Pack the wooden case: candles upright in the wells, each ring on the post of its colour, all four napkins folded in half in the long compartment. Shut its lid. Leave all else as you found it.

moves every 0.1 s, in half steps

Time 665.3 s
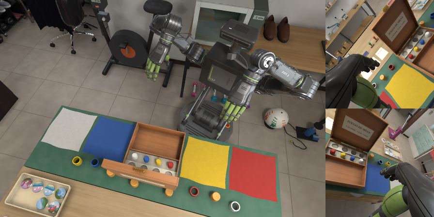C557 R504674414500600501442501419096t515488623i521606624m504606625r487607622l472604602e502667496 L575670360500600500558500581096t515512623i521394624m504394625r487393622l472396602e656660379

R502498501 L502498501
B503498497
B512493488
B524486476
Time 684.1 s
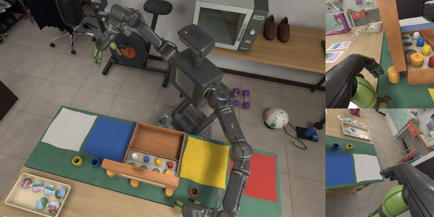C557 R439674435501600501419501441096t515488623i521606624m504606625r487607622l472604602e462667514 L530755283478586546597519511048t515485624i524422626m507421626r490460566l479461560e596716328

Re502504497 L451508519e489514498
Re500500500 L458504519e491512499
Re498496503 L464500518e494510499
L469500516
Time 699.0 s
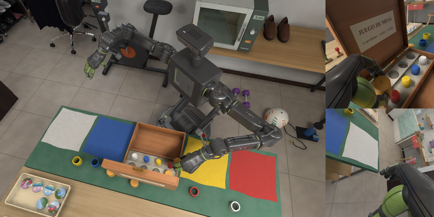C557 R409720456480597517434500425096t515488623i521606624m504606625r487607622l472604602e448705534 L525740324454586521568519571034t515479624i524430626m507430626r490457556l478459551e637717350

L483498501500506500500 B501495513
R499500502 L481498500500504500500 B501495514
L481498500500506500500 B502495515
L481498500500506500500 B502494516
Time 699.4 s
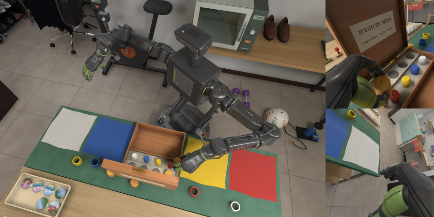C557 R407720451480597516438500422096t515488623i521606624m504606625r487607622l472604602e443705531 L525739324454586521568519571034t515479624i524430626m507430626r490457556l478459551e636717352

L478498501500506500500 B502494516
L477498500499506502500 B502494517
L477498500499508502500 B502493518
L477498500500508500500 B502493519
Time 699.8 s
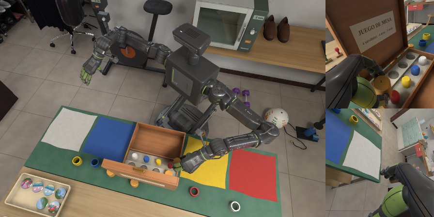C557 R406720444479597515442500419096t515488623i521606624m504606625r487607622l472604602e437705526 L525740324453586521568520571034t515479624i524430626m507430626r490457556l478459551e636718354

L474498501500508500500 B502493519
L474498501500508500500t503481496m499508498 B502493520
L474498501500508500500 B502492521
L473498502500508500500 B502492522
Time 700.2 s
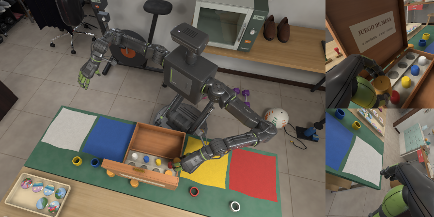C557 R404720437478597514447500415096t515488623i521606624m504606625r487607622l472604602e430705521 L525740324453586521568519571034t516479624i524429626m507431626r490457556l478459551e634719357

L473498502500508500500 B502492522
L471498501500510500500 B503492522
L471498501500510500500 B503492523
L469498500500510500500 B503491524
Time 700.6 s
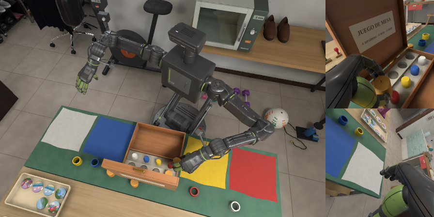C557 R403720428477597512453500412096t515488623i521606624m504606625r487607622l472604602e424705514 L524740324454586521568519571034t516479624i524429626m507431626r490457556l478459551e632720359

L469498500500508500500 B502491524
L470498503500510500500 B502491524
L470498503497510501500e476496481 B502491524
L469498500499510502500t500481495 B503491525
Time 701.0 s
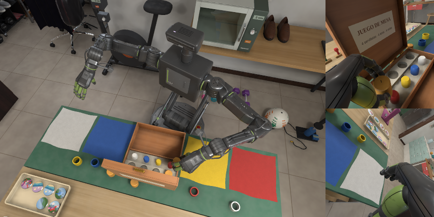C557 R402720420476597510459500409096t515488623i521606624m504606625r487607622l472604602e416705507 L524740324454586520568520571034t516479624i524429626m507431626r490457556l478459551e631720363

L469496500500510500500 B503491525
L468498502500510500500 B503491525
L468498502500510500500 B503491525
L468498502500510500500 B503491525
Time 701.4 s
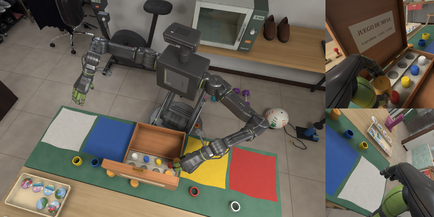C557 R402720410476597509466500406096t515488623i521606624m504606625r487607622l472604602e410705498 L524740324454586521568519571034t515479624i524429626m507430626r490457556l478459551e629721366

L469498500500510500500 B503490525
L468496502500510500500 B502490525
L467496504500510500500 B502491526
L468496502499510502500 B503491525
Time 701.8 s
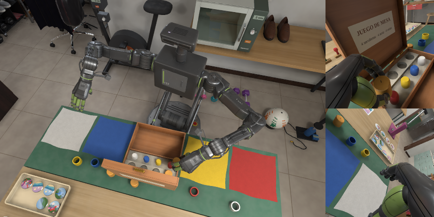C557 R402720401475597507474500403096t515488623i521606624m504606625r487607622l472604602e404705489 L524739325454586521568519571034t515479624i524429626m507430626r490457556l478459551e626721370

L471498501499510502500 B503491525
L469500500500510500500 B503491525
L468498502500508500500 B503491525
L470498503500508500500 B503491524
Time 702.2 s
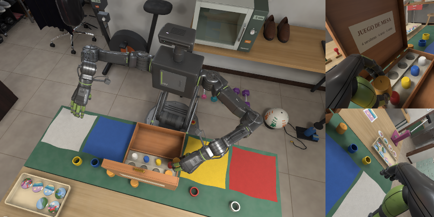C557 R404720391475597505481500402096t515488623i521606624m504606625r487607622l472604602e398705480 L524740324453586521568519571034t515479624i524429626m507430626r490457556l478459551e623722373

L471498501500510500500 B502491524
L471498501500510500500 B502491524
L473496502500510500500 B502492523
L472496504497510501500 B503492523
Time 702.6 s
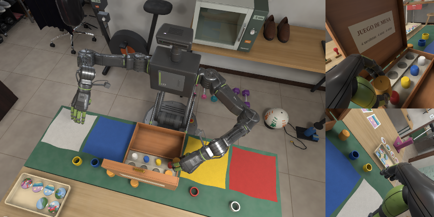C557 R406720383474597503488500401096t515488623i521606624m504606625r487607622l472604602e394705470 L524740324454586521568519571034t515479624i524429626m507430626r490457556l478459551e620723377

L473498502497508501500 B503492522
L474498501500508500500 B502492522
L473498502500508500500e478496486 B502492521
Re499506497 L476496504500508500500e479494488 B502492520
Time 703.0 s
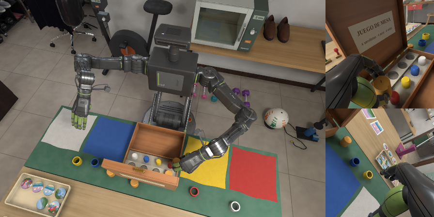C557 R408720375474597501495500400096t515488623i521606624m504606625r487607622l472604602e391705462 L524740324454586520568520571034t515479624i524429626m507430626r490457556l478459551e618723380

L477496503500508500500 B502493520
L477498500500508500500 B502493519
L478496501499508502500 B502493518
L479498504500506500500 B502493518
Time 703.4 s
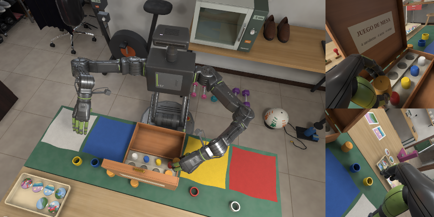C557 R410720369474597500500500400096t515488623i521606624m504606625r487607622l472604602e388706453 L524740324454586521568520570034t515479624i524429626m507430626r490457556l478459551e615723382

L480498502500506500500 B502494517
L480496502500506500500 B502494516
L483498501500506500500 B502495515
L485498502500506500500 B501495515
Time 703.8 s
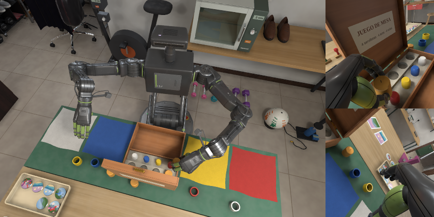C557 R412720363474597499505500400096t515488623i521606624m504606625r487607622l472604602e386706446 L524740324454586521568519571034t515479624i524429626m507430626r490457556l478459551e613723384

L485498502500506500500 B501495513
L486498503499504502500 B501495513
L486496501499504502500 B501496512
L488498500500504500500 B501496511
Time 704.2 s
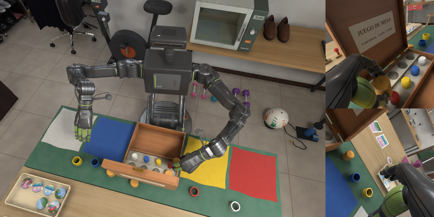C557 R414720359474597498509500400096t515488623i521606624m504606625r487607622l472604602e385706441 L524740324454586521568520571034t515479624i524429626m507430626r490457556l478459551e611724386

L489498503500504500500 B501496509
L492498502500504500500 B501497509
L492498502 B501497508
L495496501500502500500 B501498506
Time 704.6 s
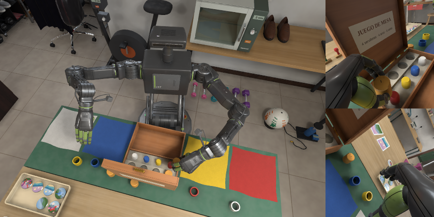C557 R416720356474597497511500401096t515488623i521606624m504606625r487607622l472604602e384706437 L524740324454586521568519571034t515479624i524429626m507430626r490457556l478459551e610724387

L495498501 B501498505
L496498502500502500500 B501498505
L498498503500502500500 B500498504
hold
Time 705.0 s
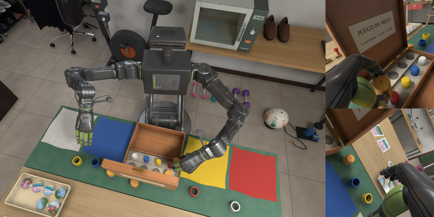C557 R416720355475597497513500401096t515488623i521606624m504606625r487607622l472604602e384706435 L524740324454586521568519571034t515479624i524429626m507430626r490457556l478459551e609724387

L499496502 B500500501
hold
hold
hold
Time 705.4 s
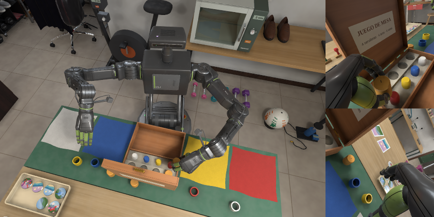C557 R417720354475597497513500401096t515488623i521606624m504606625r487607622l472604602e384706435 L524740324454586521568519571034t515479624i524429626m507430626r490457556l478459551e609724387

Lt502481496i498509498m500508497
hold
hold
L495498504500492500500
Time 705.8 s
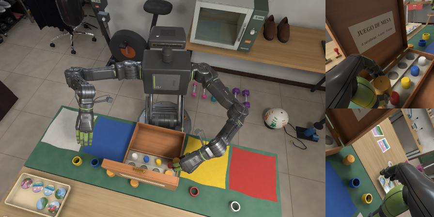C557 R417720354475597497513500401096t515488623i521606624m504606625r487607622l472604602e384706435 L524740324454586521567519571034t515479624i523429626m507431625r490457556l478459551e609724387

L488498504500484500500
L482498506501476498500
L477498507501470498500
L471498508500466500500
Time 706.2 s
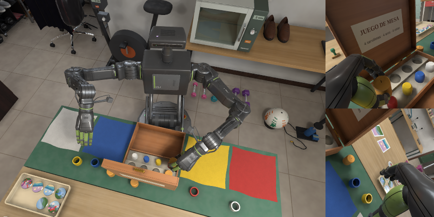C557 R417720354475597497513500401096t515488623i521606624m504606625r487607622l472604602e384706435 L519740325451587512553518583034t515479624i523429626m507431625r490457556l478459551e611721388

L471498508500464500500
L471498508503462499500
L470498507503460499500
L470498507501460498500
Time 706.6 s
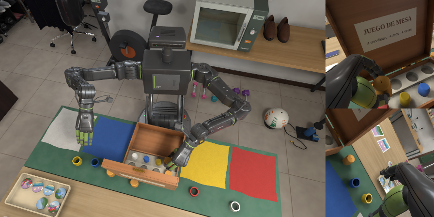C557 R417720354475597497513500401096t515488623i521606624m504606625r487607622l472604602e384706435 L512740325451587499528517595034t515479624i523429626m507431625r490457556l478459551e610716387

L469498509500460500500
L470498507502462501500
L468496506502462501500e452480478
L468498506500460500500e446482477
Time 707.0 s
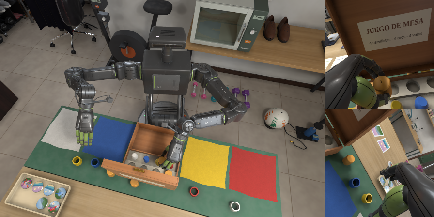C557 R417720354475597497513500401096t515488623i521606624m504606625r487607622l472604602e384706435 L505740326453587486500516599034t515479624i523429626m507431625r490457556l478459551e602713384

L468500506500460500500e442490476
L467500504500462500500e435492477
L466502503500462500500e426488479
L466502503500462500500
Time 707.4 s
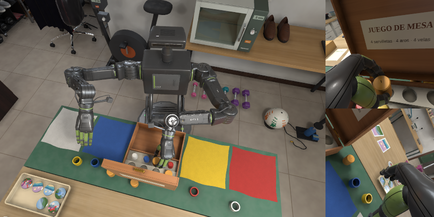C557 R417720354475597497513500401096t515488623i521606624m504606625r487607622l472604602e384706435 L498741326459587473472516595034t515479624i523429626m507431625r490457556l478459551e588711379

L466502505500462500500
L467502504500462500500
L466502503500462500500
L466502503501462498500
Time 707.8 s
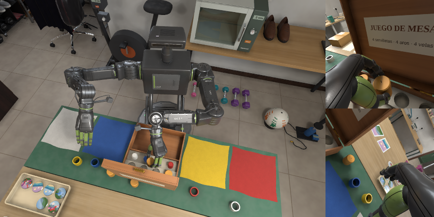C557 R417720354475597497513500401096t515488623i521606624m504606625r487607622l472604602e384706435 L490742326468587463446516583034t515479624i523429626m507431625r490457556l478459551e571710376

L466502503500462500500
L468506502500464500500t500481495i500509498e415498509
L473512498500468500500e424500513
L478524494500476500500
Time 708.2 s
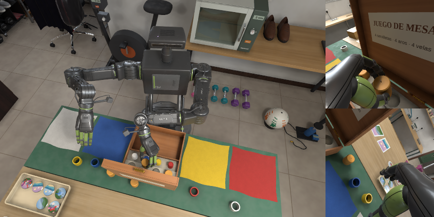C557 R417720355475597497513500401096t515488623i521606624m504606625r487607622l472604602e384706435 L484744325479587456427516567034t514479624i524430626m507430626r490457556l478459551e552710378

L485538491500482500500
L492544493500488500500
L499538497
L502520501
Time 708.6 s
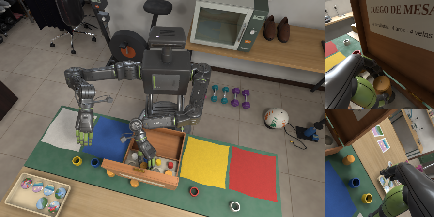C557 R417720354475597497513500401096t515488623i521606624m504606625r487607622l472604602e384706435 L482753324482588455423516561034t514479624i524430626m507430626r490457556l478459551e546715379

hold
Lt503482496m499509497
hold
hold
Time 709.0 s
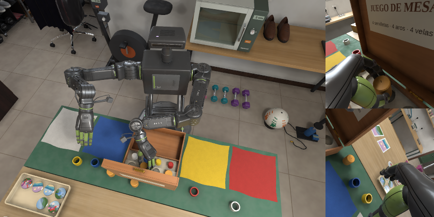C557 R417720355475597497513500401096t515488623i521606624m504606625r487607622l472604602e384706435 L482753324482588455423516561034t515479624i524430626m506431625r490457556l478459551e546715379

hold
L503496502
L505496503
L505496503
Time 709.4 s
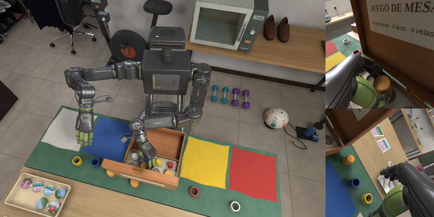C557 R417720354475597497513500401096t515488623i521606624m504606625r487607622l472604602e384706435 L483753324482588455423516561034t515479624i524430626m506431625r490457556l478459551e546715379

hold
hold
L497500501497500501500
L496504500
L494506499497500501500
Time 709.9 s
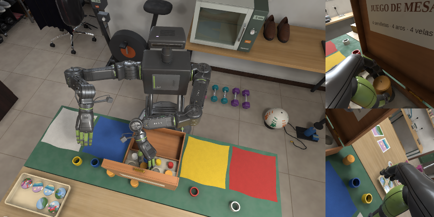C557 R417720354475597497513500401096t515488623i521606624m504606625r487607622l472604602e384706435 L482754324482587454423516561034t515479624i524430626m506431625r490457556l478459551e546716379

L494504499
L497502501498500499500
hold
hold
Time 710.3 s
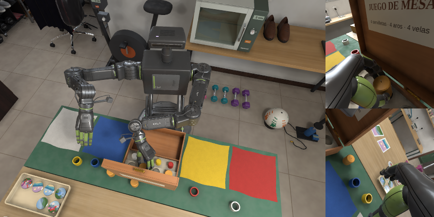C557 R417720354475597497513500401096t515488623i521606624m504606625r487607622l472604602e384706435 L481755323483587453423517561034t515479624i524430626m506431625r490457556l478459551e544717379

Lt501481495
L502498501
L502502501
L502506501
L502508501
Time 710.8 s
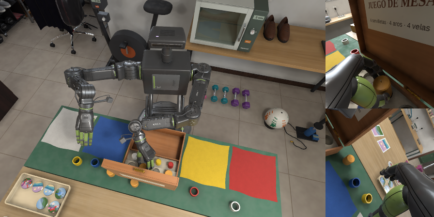C557 R417720354475597497513500401096t515488623i521606624m504606625r487607622l472604602e384706435 L481756323482587453423517561034t515479624i524430626m506431625r490457556l478459551e544717379

L502508501
L502508501
L502506501
L501504503
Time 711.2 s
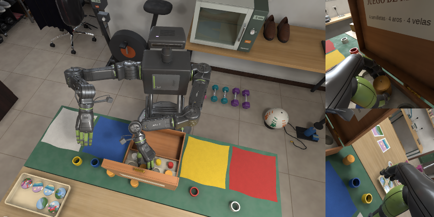C557 R417720354475597497513500401096t515488623i521606624m504606625r487607622l472604602e384706435 L481758323482587453423517561034t515479624i524430626m506431625r490457556l478459551e544718379

hold
L503498502
hold
Lt500486497i499507499m500506498
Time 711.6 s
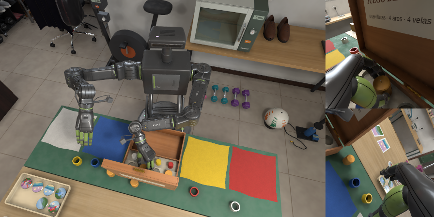C557 R417720354475597497513500401096t515488623i521606624m504606625r487607622l472604602e384706435 L481758323483587453423517561034t515479624i524430626m506431625r490457556l478459551e544719379

Lt500495499i500502499m500502499
Lt500501500i500499500m500499500
Lt500503500i500497500m500497500
Lt500505500i500495500m500495500
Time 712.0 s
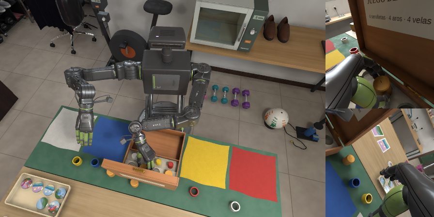C557 R417720354475597497513500401096t515488623i521606624m504606625r487607622l472604602e384706435 L481758323482587453423517561039t515481624i524427626m506428625r490457556l478459551e544719379

Lt500507500i500492500m500490500r500502504l500500503
Lt500504500m500493500l500501503
Li499497500r500502507l501502506
Ll500501504
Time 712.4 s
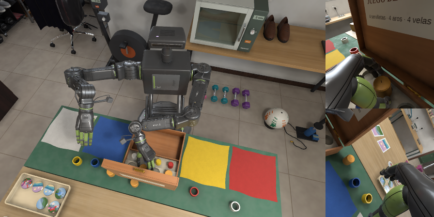C557 R417720354475597497513500401096t515488623i521606624m504606625r487607622l472604602e384706435 L481758323482587453423517561051t515486624i524420626m506420625r490459561l479460555e544719379

Lr500500504l500500503
Lr500500502l500500502
Lr500500502
Lr500500502
Ll500500501
Rr500499500
Ri501500500m501500500r500480501l501492504
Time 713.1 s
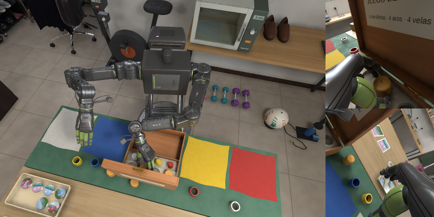C557 R417720354475597497513500401096t515488623i521606624m504606625r487606622l472604602e384706435 L481758323482587453423517561051t515486624i523420626m506420625r490459566l478460559e544719379

Ri502500500m502500500r501448487l503463506 Ll501500501
Ri502500500r502438457l507439486
Rr502459447l506447460
Rr502486461l505474456
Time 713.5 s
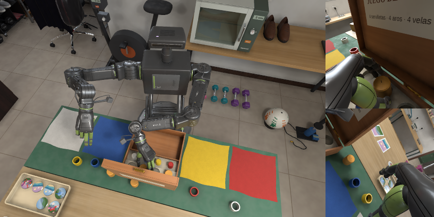C557 R417720354475597497513500401096t515488623i523606624m506606625r489541583l478543589e384706435 L481758323482587453423517561051t515486624i523420626m506420625r490459566l479461560e544719379

Rr501498487
Rr500500498
Rt500505501i501493501m500494500r500500497l500500495 L501494503
Rt500512501i501485501m500488500 L501480503e499486502
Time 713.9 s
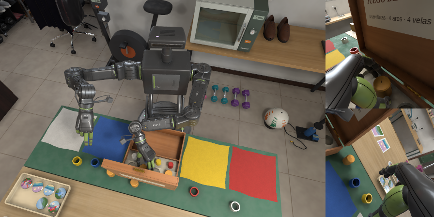C557 R417720354475597497513500401096t515489623i523604625m506605625r490540568l479539563e384706435 L481758323482587453423517561051t515486624i523420626m506420625r490459566l479461560e544719379

Rt500513501i500486501m500488500 L501466505e499474502
Rt500513500i500489500m500488500 L502456508500502500500
Rt500505500i500496500m500490500 L504456512501504498500
Rt500506500i500496500m500495500 L513458517504510498500
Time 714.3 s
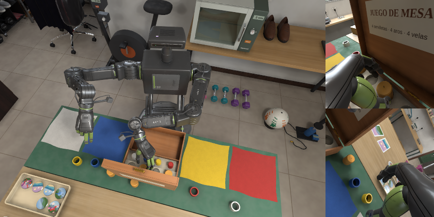C557 R417720355475597497513500401069t515504624i524588626m506589625r490540566l479539560e384706435 L481750324482587454424518562051t515486624i523420626m506420625r490459566l479461560e545713379

Rt500503500i500500499m501500500 L521468522507518497500
Rt500511500i500496500m500498500r500501499l500501499 L528470524508522495500
Rt500501500i500499500m500499500r500501500 L527470526509524494500e550464495
Rt500509499i500494500m500494499r500500499l500500499 L527468528510528495500e555454498
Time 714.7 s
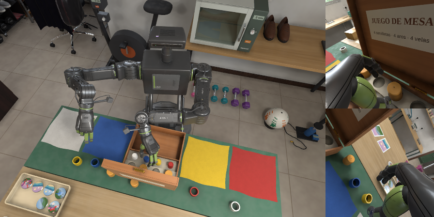C557 R417720354475597497513500401059t515511624i524585625m506587625r490540565l479539559e384706435 L486744330479590462435516574051t515486624i523420626m506420625r490459566l479461560e555708377

R502498501t500497500i500501500m500499500r500500501l500500501 L532468531510528495500e561462500
R508506491501502498500i500501500 L553474528510528492500e577476500
R514514481500504496500 L573480523509528489500
R521522469499506495500 L585484519507528488500
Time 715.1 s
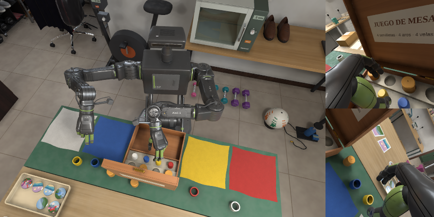C557 R418722352476597497511500401061t515509624i524585625m506585625r490540566l478539560e385706433 L496739336477593473453514587051t515486624i523420626m506420625r490459566l479461560e572702378

R526526462499508495500l501500499 L587484518507526488500
R528532458500510493500 L589484519507526488500
R529532457500510493500 L589486519507526488500e599492530
R529532457501510491500 L586486520506528490500
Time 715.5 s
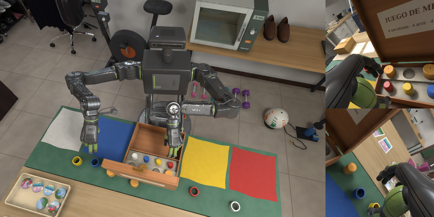C557 R424729343481598499505500400062t515509624i524585625m506585625r490540566l479539559e388706426 L515736340481596481472513595051t515486624i523420626m506420625r490459566l479461560e594701382

R530532455499510490500 L586484520506528490500
R528532454498510492500 L586484520506526487500
R528534454500508493500 L586486520506526487500
R529534457500508493500 L589486519507528488500
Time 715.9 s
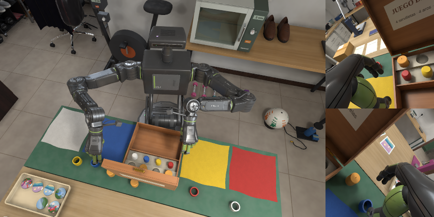C557 R430737333488599501498500400062t515509624i524585625m506585625r490540566l479539559e392708417 L534733344487598489493511599051t515486624i523420626m506420625r490459566l479461560e613702392

R528536458499508495500 L589486519507528488500
R523540462498506496500e520506470 L584486520505526489500
R515544467499502497500 L577486519505524489500
R511540474 L570488517506522490500
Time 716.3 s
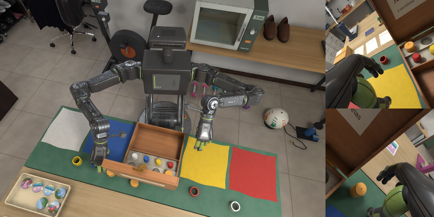C557 R435746325491600501493500400062t515509624i524585625m506585625r490540566l479539559e396710411 L552731348493600495514506599051t515486624i523420626m506420625r490459566l479461560e627705404

R508536479 L560490513505518491500
R508528484 L547492512504514493500
R506520487 L534492509503512495500
R503512495 L519494507
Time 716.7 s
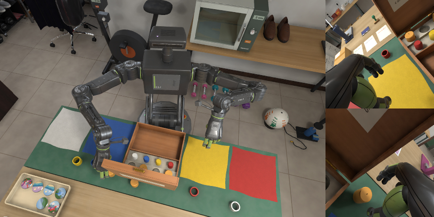C557 R437753320491600501494500400062t515509624i524585625m506585625r490540566l479539559e399712408 L563729350498600499525502597051t515486624i523420626m506420625r490459566l479461560e633707411

R500502500
L499498502
hold
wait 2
R501496503
